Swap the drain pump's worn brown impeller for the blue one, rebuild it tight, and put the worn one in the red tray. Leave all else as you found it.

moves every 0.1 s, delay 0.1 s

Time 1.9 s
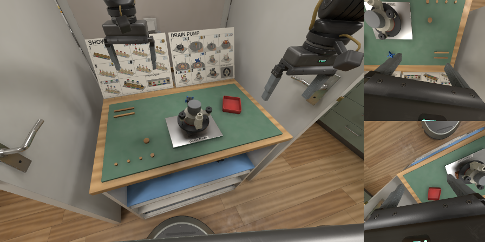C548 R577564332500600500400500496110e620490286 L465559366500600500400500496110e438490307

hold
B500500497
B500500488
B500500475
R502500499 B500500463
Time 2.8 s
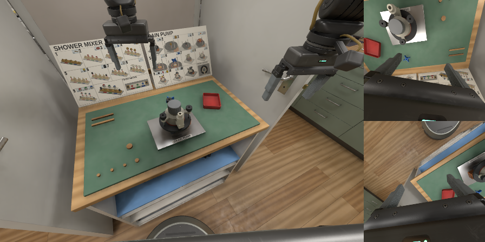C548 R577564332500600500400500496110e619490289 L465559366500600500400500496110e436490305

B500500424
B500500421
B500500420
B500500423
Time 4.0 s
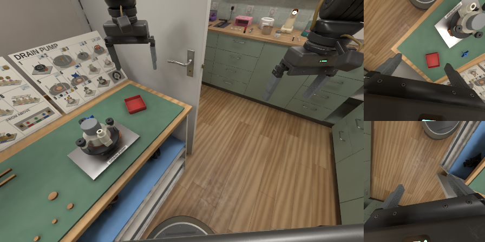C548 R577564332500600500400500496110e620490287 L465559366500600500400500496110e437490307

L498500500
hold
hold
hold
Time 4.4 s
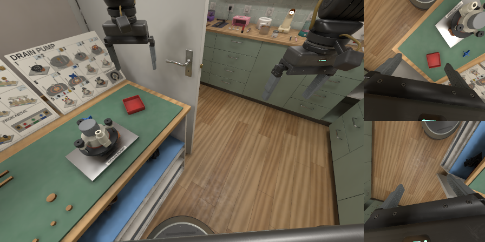C548 R577564332500600500400500496110e620490286 L465559366500600500400500496110e438490307

L496503495500523500500
L491507491500547500500
L488509489500558500500
L488509489500559500500e481495494
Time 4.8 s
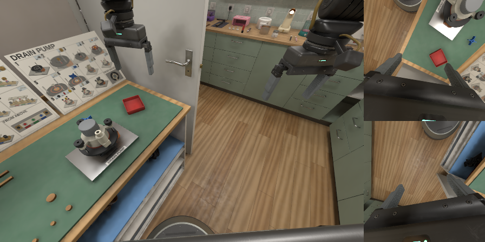C548 R577564332500600500400500496110e620490286 L463561364500600500407500537110e434489305

L490508489500559500500e480498496
L491508490500558500460e480500497
L490509490500558500460e481502498
L489509489500560500460e481503499
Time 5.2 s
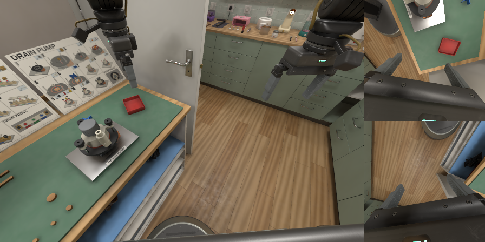C548 R577564332500600500400500496110e620490286 L459564360500600500465500594109e426487303

L489509489500560500460e482501497
L489508489500559500460e483501497
L489508489500559500463e484500496
L490509489500559500500e483502498
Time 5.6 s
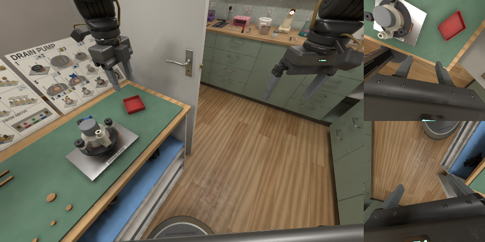C548 R577564332500600500400500496110e620490286 L454568356500600500547500588051e419488303

L490509490500559500500e483503498
L489509489500559500500e484504498
L489509489500559500500e485504497
L490509489500559500500e485504497
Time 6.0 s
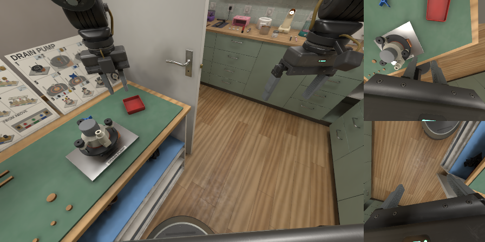C548 R577564332500600500400500496110e620490286 L450572351500600500597500525036e412489301

L490509490500559500500e486502496
L490509489500559500500e485504497
L489509489500559500500e486503496
L489509489500559500500e484506498
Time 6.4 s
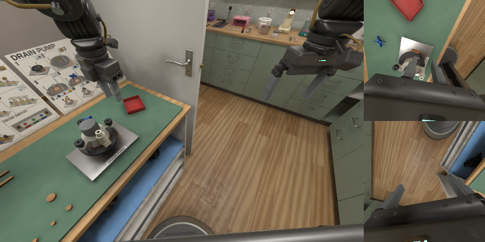C548 R577564332500600500400500496110e620490286 L446576347500600500583500444036e406490300

L489509490500559500500e485505497
L490509490500559500500e486504496
L490509490500559500500e486506497
L490509489500559500500e486506496
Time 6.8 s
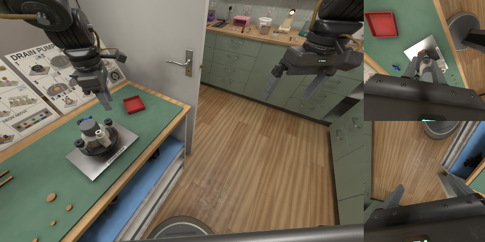C548 R577564332500600500400500496110e620490286 L441580343500600500513500401036e400492299

L490510489500559500500e488504496
L490510490500558500500e486508498
L492510492500547500500e488509501
L494511494500535500500
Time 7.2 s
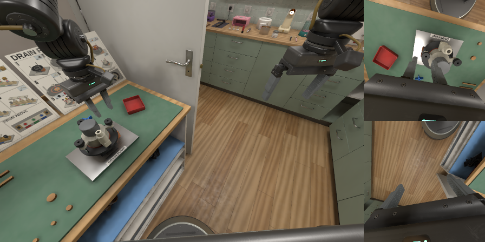C548 R577564332500600500400500496110e620490286 L437584339500600500437501422036e393495297

L497507497500520500500
L499504499
hold
hold
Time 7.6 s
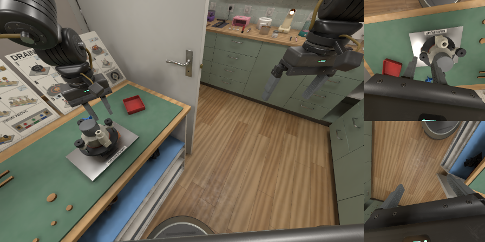C548 R577564332500600500400500496110e620490286 L436587338500600500420501440036e391497298

hold
L500506500500501501500
L501513501
L501517501
L500516501
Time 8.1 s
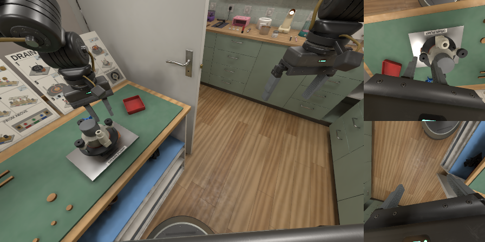C548 R577564332500600500400500496110e620490286 L436589338499600500419500441036e392498299

L499513500
L500508500
L500504500
L500502500500500500479
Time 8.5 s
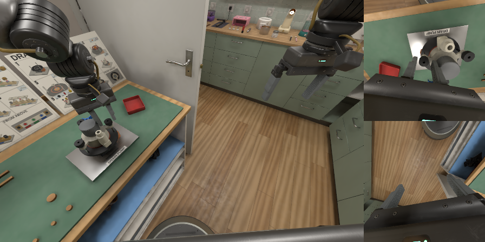C548 R577564332500600500400500496110e620490286 L436594338499600500419500441036e391501302

L500501500500499500500
L500500500500493500500
L500500499500472500500
L500499499500450500500e498503500
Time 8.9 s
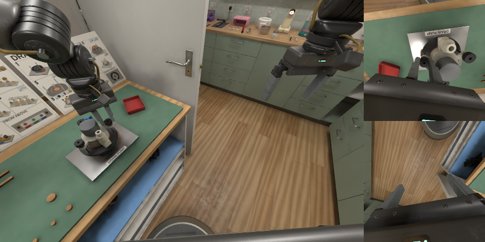C548 R577564332500600500400500496110e620490286 L436595338499600500421500438023e391502302

L500499499500439500500
L499500499500437500500
L499499499500436500500e496504501
L499499499500436500500
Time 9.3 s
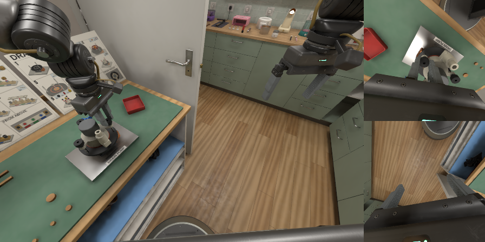C548 R577564332500600500400500496110e620490286 L436594338500600500487500401023e390503302

L499499499500437500500
L499499498500436500500e497504501
L500499498500436500500
L500500498500436500500
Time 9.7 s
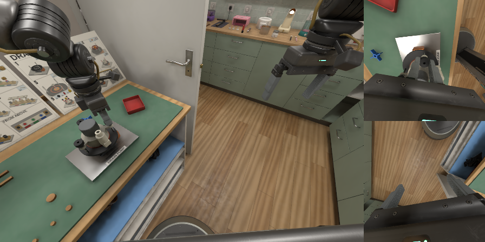C548 R577564332500600500400500496110e620490286 L436595338500600500569500428023e389506303

L500500498500437500500e498505502
L500499498500437500500
L500499498500437500500
L500499498500437500500e499503501
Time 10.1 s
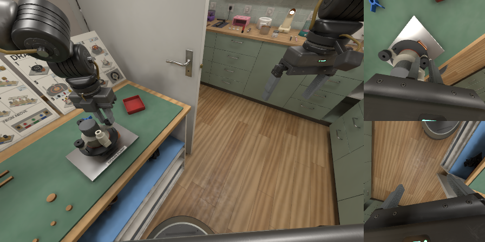C548 R577564332500600500400500496110e620490286 L436595339500600500600500510023e388508304

L500499498500437500500e503494498
L501499498500437500500e503493498
L501499498500436500500
L501500498500436500500
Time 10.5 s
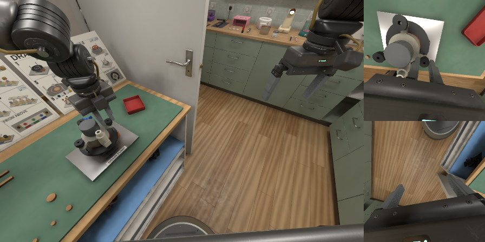C548 R577564332500600500400500496110e620490286 L436595339500600500554500584023e388507304

L501500498500437500500e498504501
L501500498500437500500e502495497
L501499499500437500500e503493497
L501499499500437500500
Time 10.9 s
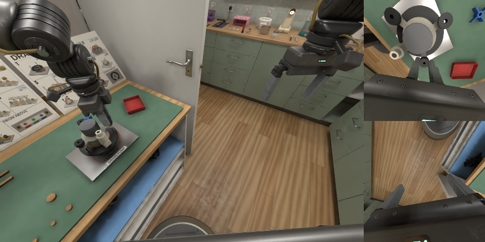C548 R577564332500600500400500496110e620490286 L436595338500600500468500595023e388508304

L501500499500437500500e498503501
L501500499500440500500
L501500499500462500500
L500500499500484500500
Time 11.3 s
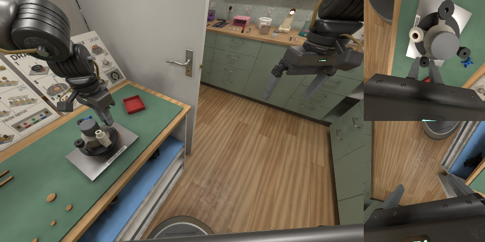C548 R577564332500600500400500496110e620490286 L436594338500600500407500536023e388508304

hold
hold
L500500499500502500510
L500500499500508500508
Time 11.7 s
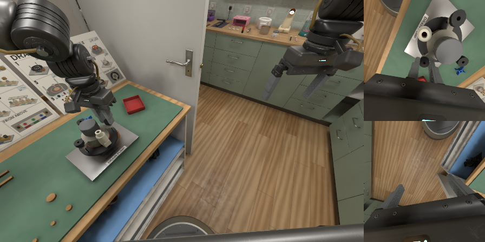C548 R577564332500600500400500496110e620490286 L436594338500600500402500522023e387509304

L500500499500528500500
L500500500500550500500e503494498
L500499501500561500500
L500499500500564500500
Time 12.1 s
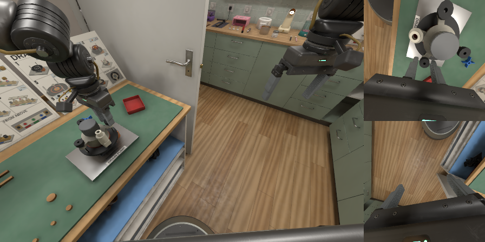C548 R577564332500600500400500496110e620490286 L436595338500600500417500556031e388508304

L501500500500563500500e503494498
L500500500500563500500
L500500500500563500500
L500500500500564500500e503494498
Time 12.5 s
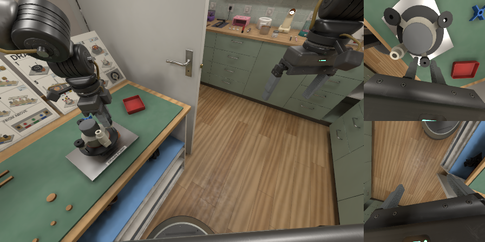C548 R577564332500600500400500496110e620490286 L436594338500600500492500600031e389505303

L500500500500564500500
L500499500500563500500
L500500500500564500500e503495498
L500500500500563500500
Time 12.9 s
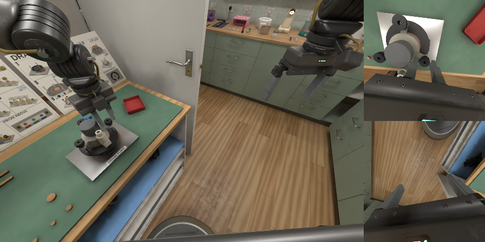C548 R577564332500600500400500496110e620490286 L436595338500600500573500568031e390504303

L500500500500563500500e504493497
L500500500500563500500e499501500
L500500500500563500500
L499500500500563500500
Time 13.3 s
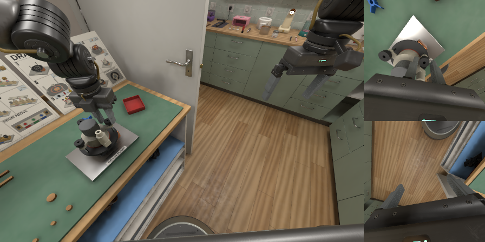C548 R577564332500600500400500496110e620490286 L436594338500600500599500485031e391502302

L499499500500563500500
L500500500500564500500
L501500500500564500500e498504502
L500500500500563500500
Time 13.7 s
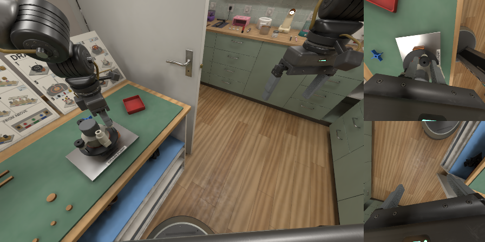C548 R577564332500600500400500496110e620490286 L436595338500600500550500413031e391502302

L499500500499562500500
L500500500499563500500
L501500500500563500500e505493498
L500500500500559500500
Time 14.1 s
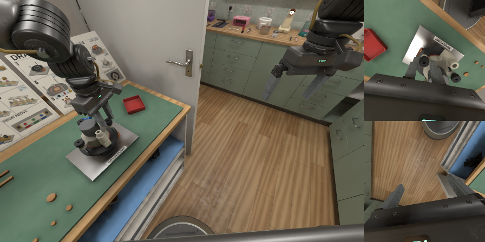C548 R577564332500600500400500496110e620490286 L436595338500600500463500407031e391502302

L500499499500539500500
hold
L499500500
hold
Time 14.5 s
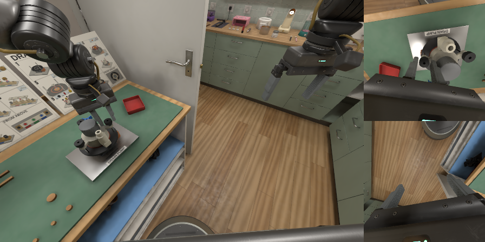C548 R577564332500600500400500496110e620490286 L436595338500600500419500442031e392501301

hold
L500500500500498500488
L500500500500492500500
L500500500500472500500
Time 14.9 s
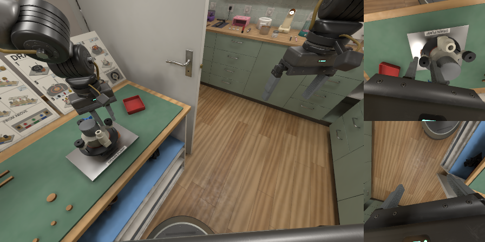C548 R577564332500600500400500496110e620490286 L436595338500600500420500440031e392501301

L500500500500451500500
L500500499500439500500e498504501
L500500499500437500500
L500500499500436500494
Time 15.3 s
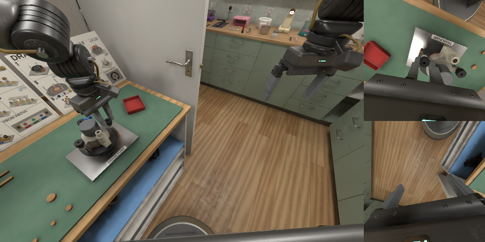C548 R577564332500600500400500496110e620490286 L436595338500600500465500406024e391502302

L500500499500437500500
L500500499500436500500e498504502
L500500499500437500500
L500500499500437500500
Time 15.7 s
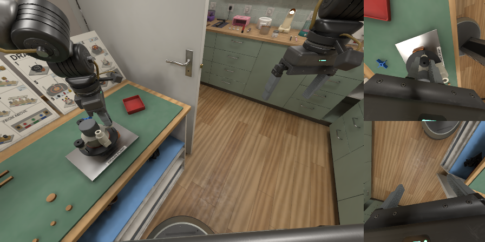C548 R577564332500600500400500496110e620490286 L436595338500600500552500415024e389504303

L500500499500437500500e498504501
L500500499500437500500
L500500499500437500500
L500500499500437500500
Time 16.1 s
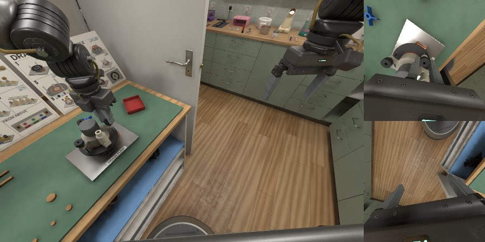C548 R577564332500600500400500496110e620490286 L436594339500600500599500488024e388506303

L500500499500436500500e499504502
L500500499500436500500
L500500499500437500500e503496499
L500500499500437500500e503494498
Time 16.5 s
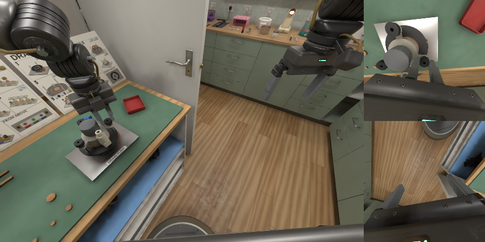C548 R577564332500600500400500496110e620490286 L436594339500600500571500570024e387508304

L500500499500437500500
L500500499500437500500
L500500499500437500500e498504502
L500500499500436500500e502496499
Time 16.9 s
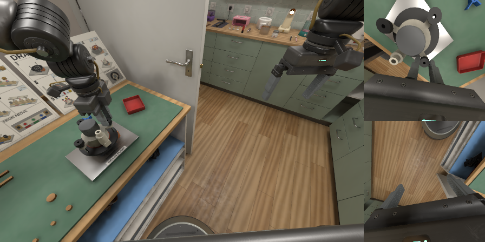C548 R577564332500600500400500496110e620490286 L436594338500600500490500600024e388508304

L500500499500436500500e503493497
L500500499500437500500
L500500499500441500500
L500500499500461500500
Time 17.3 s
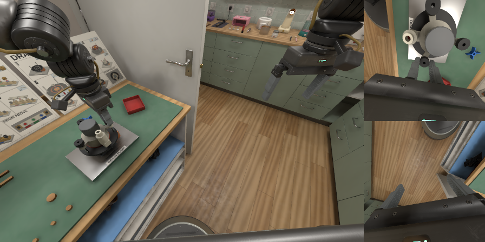C548 R577564332500600500400500496110e620490286 L436594338500600500416500554024e388507304

L500500500500485500500
hold
hold
hold
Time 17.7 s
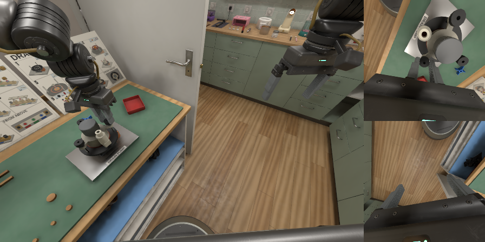C548 R577564332500600500400500496110e620490286 L436594338500600500403500523024e388508304

L500500500500502500510e501497499
L500500499500508500507e501497499
L500500499500528500500
L500500500500549500500e502496498
L500500501500560500500
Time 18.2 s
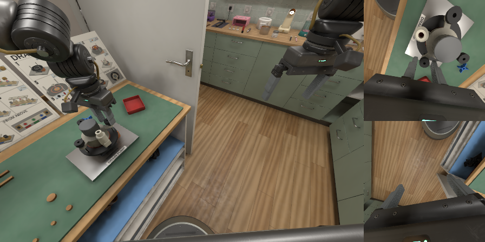C548 R577564332500600500400500496110e620490286 L436594338500600500408500538031e388508304

L500500500500563500500e503494498
L500500500500564500500
L500500500500563500500e503493498
L500500500500563500500
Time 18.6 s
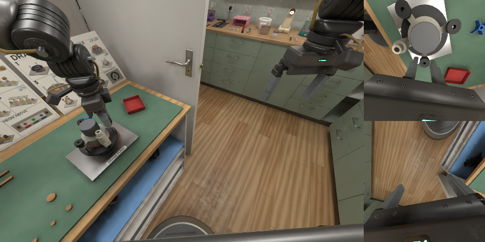C548 R577564332500600500400500496110e620490286 L436595338500600500470500595031e389506303

L500500500500563500500
L500500500500564500500e503494497
L500500500500563500500
L500499499500564500500
